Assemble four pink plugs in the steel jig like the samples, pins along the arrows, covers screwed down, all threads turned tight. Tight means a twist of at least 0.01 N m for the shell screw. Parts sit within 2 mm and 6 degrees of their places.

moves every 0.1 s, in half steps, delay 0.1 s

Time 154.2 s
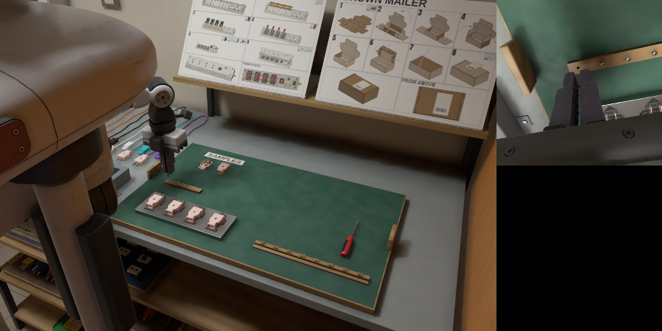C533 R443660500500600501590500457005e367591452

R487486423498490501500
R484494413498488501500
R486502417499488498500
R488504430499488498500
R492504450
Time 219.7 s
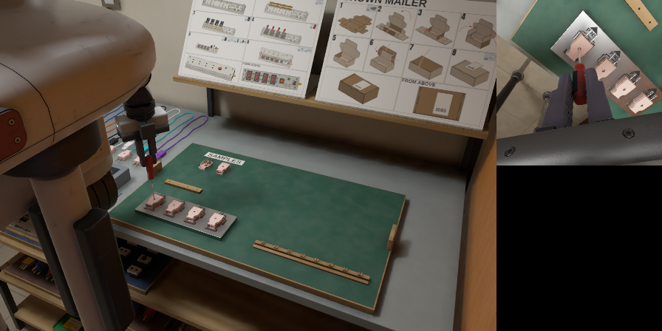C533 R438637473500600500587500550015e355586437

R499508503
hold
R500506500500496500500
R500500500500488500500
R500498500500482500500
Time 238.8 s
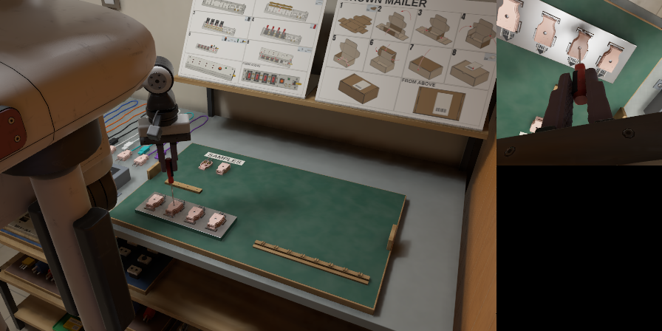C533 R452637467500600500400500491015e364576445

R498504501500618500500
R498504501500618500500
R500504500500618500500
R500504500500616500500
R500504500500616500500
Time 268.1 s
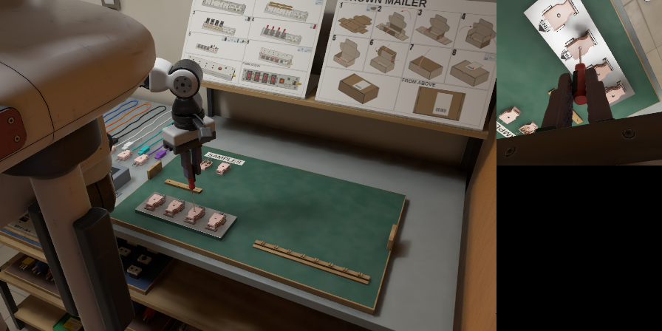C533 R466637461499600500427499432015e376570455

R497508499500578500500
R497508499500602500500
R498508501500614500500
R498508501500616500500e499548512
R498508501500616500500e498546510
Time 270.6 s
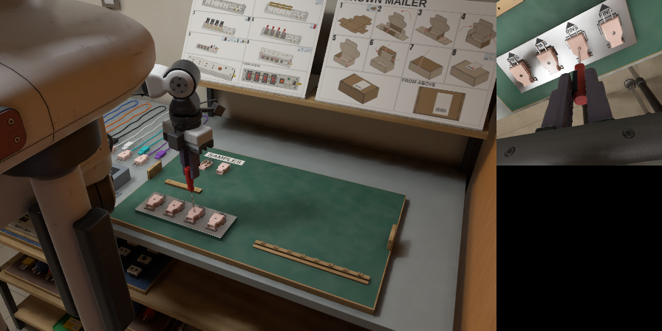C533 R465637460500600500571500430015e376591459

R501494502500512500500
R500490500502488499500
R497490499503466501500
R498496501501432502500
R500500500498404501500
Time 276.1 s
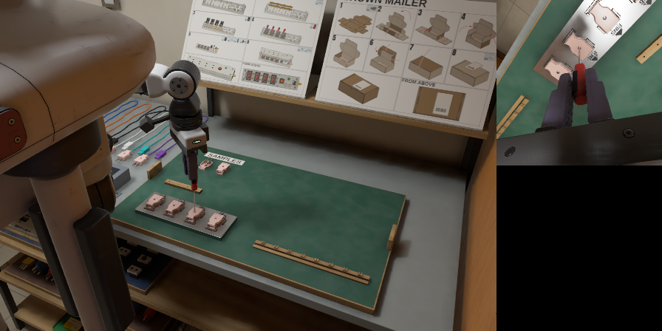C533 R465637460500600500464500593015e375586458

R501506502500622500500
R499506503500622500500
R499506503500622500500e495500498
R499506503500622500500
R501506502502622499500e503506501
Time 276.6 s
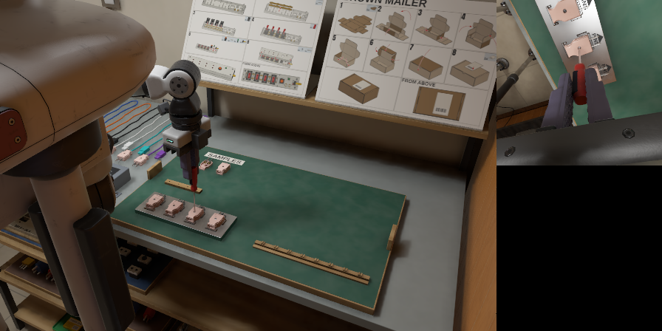C533 R465637460500600500563500578015e376592460

R501506502502624499500e501514502
R501506502502622499500e498486496
R501508502502622499500
R501510502502620499500
R501510502500604500500
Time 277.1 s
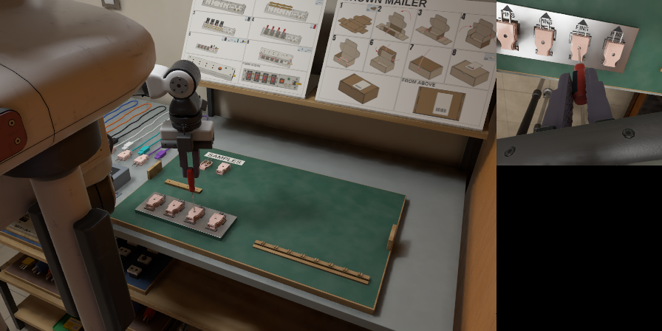C533 R465637460500600500599500485015e376591459

R501510502500582500500e504514503
R501510502502560499500e498488496
R501510502502542499500e495474494
R501510502502528499500e495478494
R501510502502518499500
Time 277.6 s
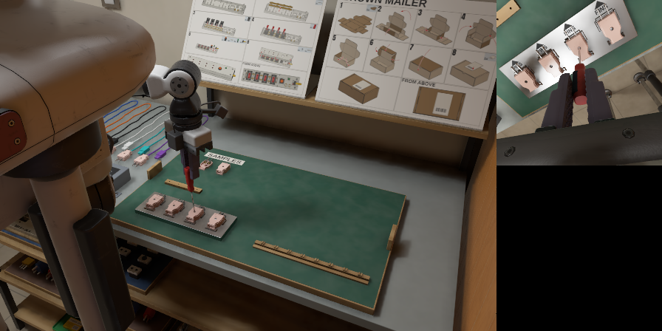C533 R465637460500600500569500427015e376591460

hold
R501510502500504500500
hold
hold
hold
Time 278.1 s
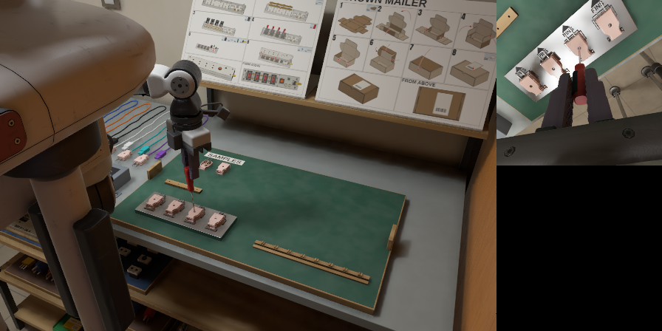C533 R466637460500600500563500422015e376589460

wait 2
R500504500502494499500
R500500500502486499500
R500498500500480500500
R499496503500482500500
R499494503500488500500
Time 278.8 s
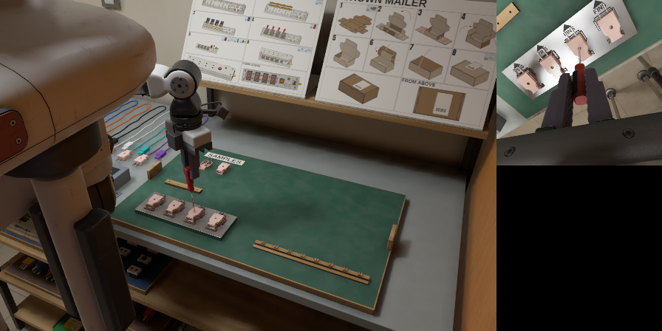C533 R466637460500600500569500427015e376588459

R501494502500492500500
R500490500500484500500
R500488500500466500500
R500490500500430500500
R504496498500398500500
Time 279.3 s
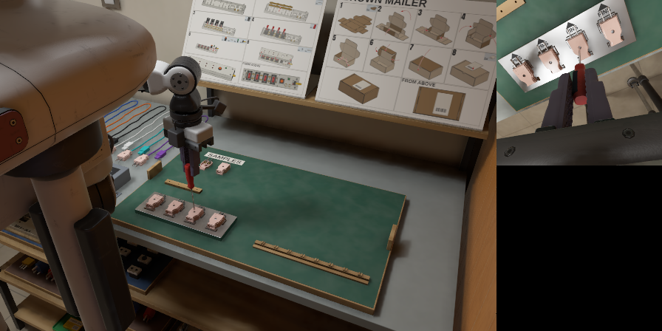C533 R466635461500600500579500439015e376586459

R507500496500380500500
R508502494500376500500
R512500492500376500500
R513500491500376500500
R515500490500376500500
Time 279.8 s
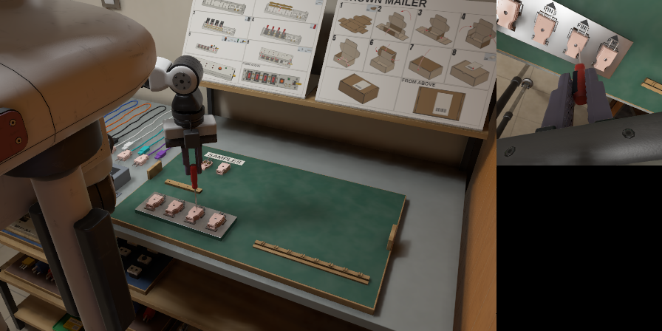C533 R467634460500600500595500532015e377576457

R515500490500376500500
R515500490500376500500e516482505
R517500489500376500500e514492509
R518502491500376500500e515508515
R515500490500376500500e516498510
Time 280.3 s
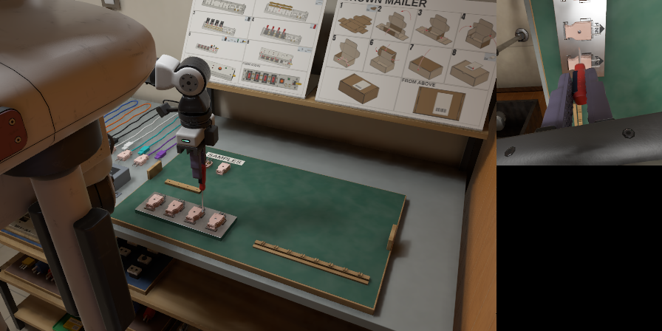C533 R471634457500600500517500599015e381568458

R515500490500376500500e515508512
R515500490500376500500e515496508
R518500491500374500500e518508513
R518498491500374500500e519498510
R518500491500376500500e519496510
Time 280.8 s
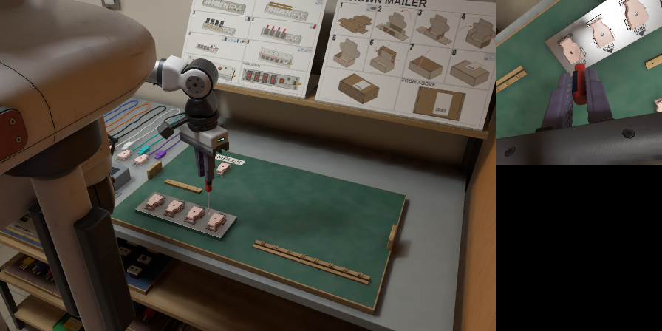C533 R475634455500600500421500562015e385568460

R514500493501376502500e518494509
R514500493501376502500e519502510
R512500494500380500500e514506509
R510500497500404500500e509496504
R505502497500434500500
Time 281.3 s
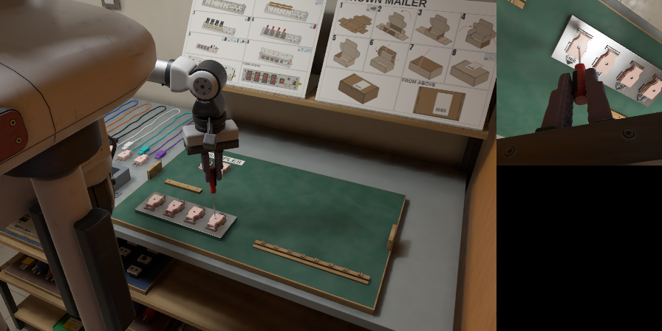C533 R479634453500600500408500461015e390568463

R504502498500466500500
R502500499500486500500
R500500500
hold
hold
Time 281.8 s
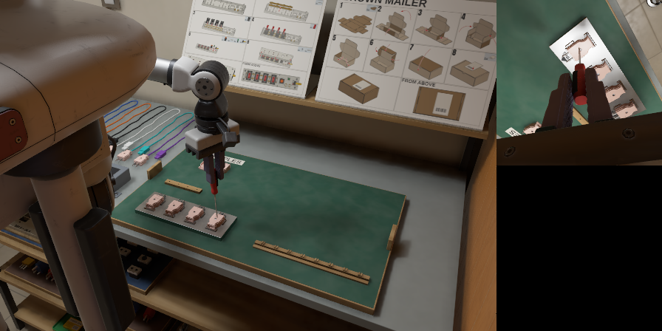C533 R480635452500600500425500434015e391566463

R496506505
R492510506
R493512504
R498510501
hold
R502506504
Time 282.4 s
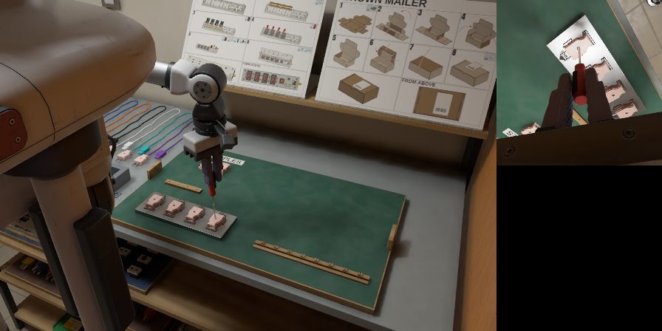C533 R479636453500600500425500434015e389567462

R505506504
R508506507
R509506509
R508506507
R501508502
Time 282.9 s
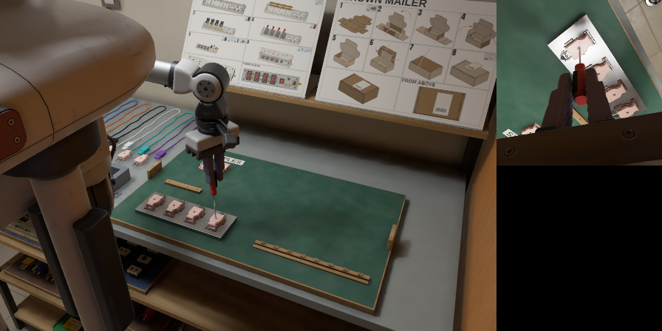C533 R480636454499600499424499434015e391567463

R495508494503504496500
R493508495501524497500
R496508497500548500500
R499508498498580501500
R499508498498604501500
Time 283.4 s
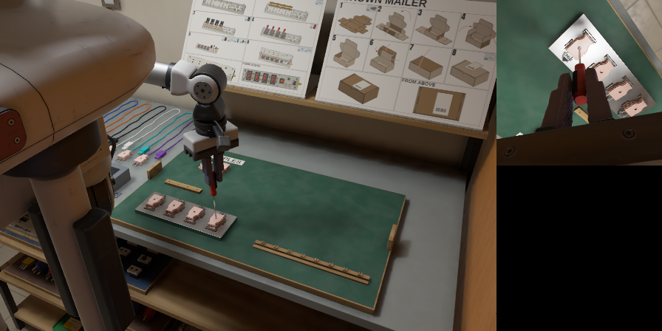C533 R479637453501600501415501447015e390569463

R497508499498618501500
R497508499498620501500e498550514
R497508499498620501500
R497508499498620501500
R498508501498620501500
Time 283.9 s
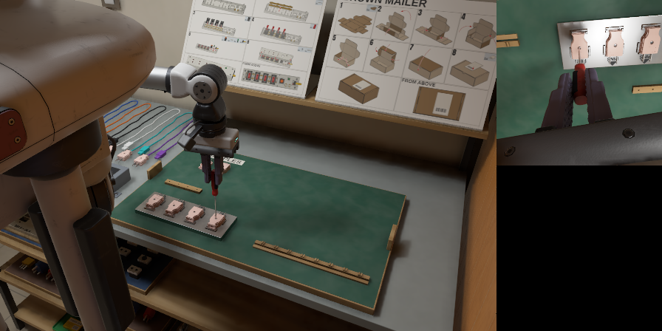C533 R479637453500600501408500539015e389578466

R498508501498620501500
R498508501498620501500
R500508500500616500500
R500508500500590500500
R500508500500562500500
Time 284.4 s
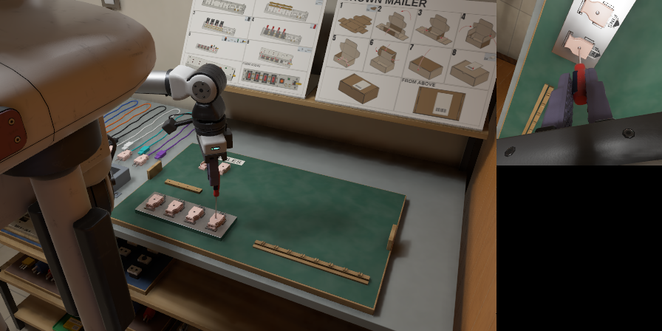C533 R479637454501600500484500599015e390586468

R500508500498544501500
R500506500498540501500
R500506500500540500500
R500508500500546500500
R500506500500570500500
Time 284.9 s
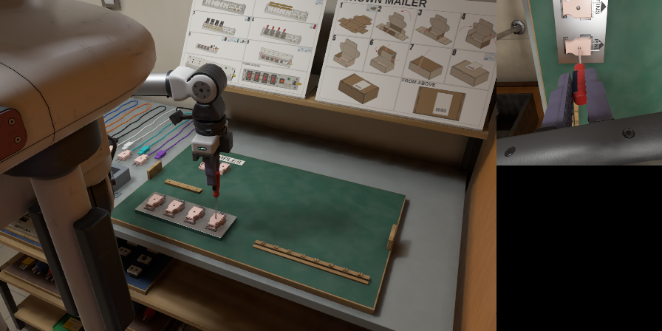C533 R479637454500600500527500596015e390589468

R500506500500598500500
R500506500500616500500e502498499
R500506500500620500500
R500506500500620500500
R501506502500620500500e501514502
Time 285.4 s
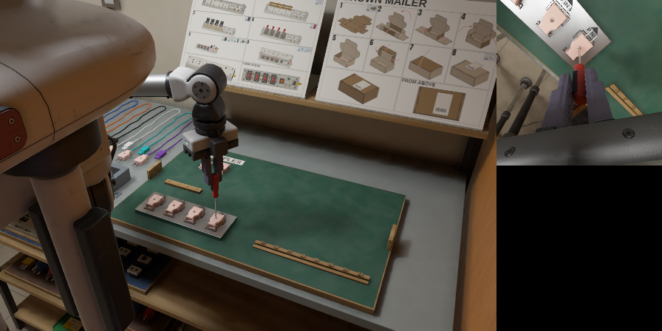C533 R479637454501600501588499547015e390591468

R501506502498620501500e502490499
R500506500500620500500
R502506499500620500500
R502506499500616500500e506516503
R500506500500594500500e501486497
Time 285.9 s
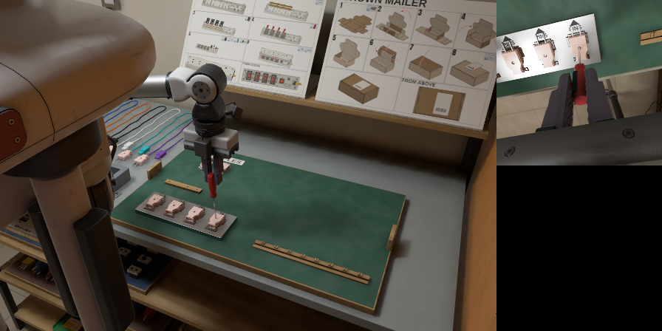C533 R479637454501600500586500449015e391592469

R500506500500566500500e495474496
R500500500500536500500
R500494500500512500500
R500492500500488500500
R500490500500466500500
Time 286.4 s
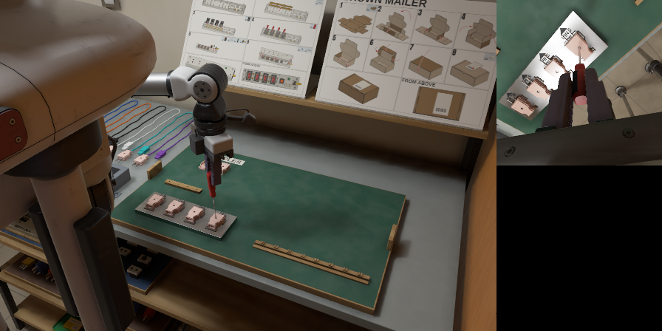C533 R479637454500600500551500414015e390589468

R500494500500432500500
R498498501501402502500
R497502499498386501500
R500500500500384500500
R500500500500384500500
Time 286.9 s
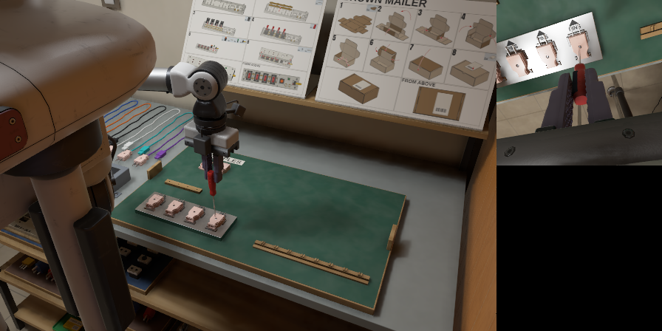C533 R479635454500600500592500460015e390583467

R499500498500384500500
R499500498500382500500e496478493
R497500499500382500500
R498500501500382500500
R498500501500384500500
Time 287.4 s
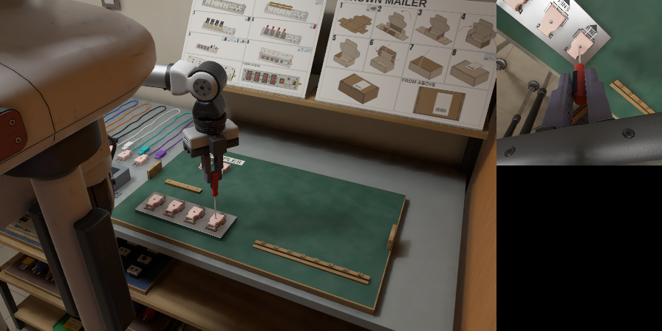C533 R479635453500600500582500557015e389576465

R499500498500384500500
R501500497500382500500e503466489
R502500499500382500500e500496500
R500500500500384500500e500500500
R500500500500384500500e501506502
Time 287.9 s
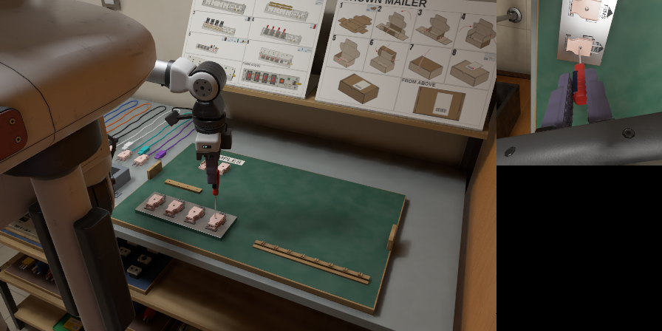C533 R479635453500600500495500600015e389568462

R499500498500382500500e500500500
R501500497500382500500e502496499
R500502500500382500500e502496499
R500500500500384500500e502512504
R500500500500384500500
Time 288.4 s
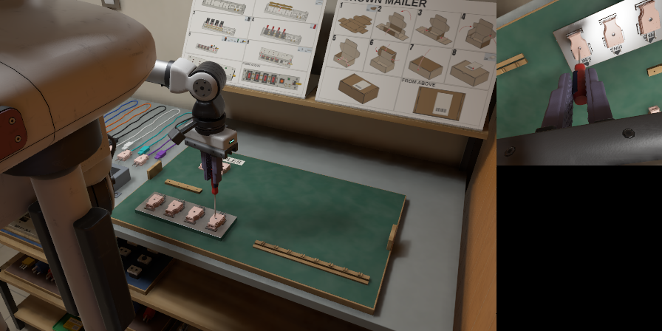C533 R479635453500600500413500549015e389567462

R500500500500384500500e502500499
R500500500499386503500e504502503
R502500499498408501500
R501500502500436500500
R500500500500466500500
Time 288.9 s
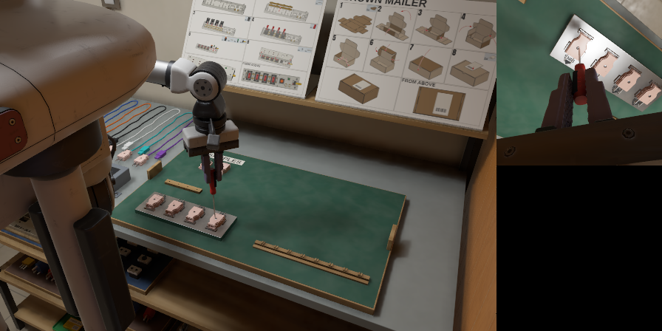C533 R479635453500600500410500457015e389568463

R500500500500486500500
hold
hold
hold
R500506500
R501510502
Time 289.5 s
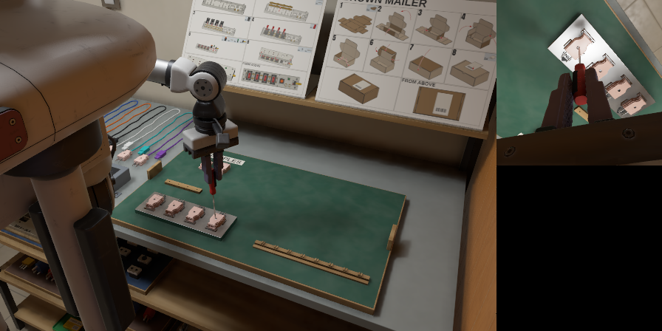C533 R479635453500600500417500444015e389566462

R503510501
hold
R506504503
R507504505
R510506506
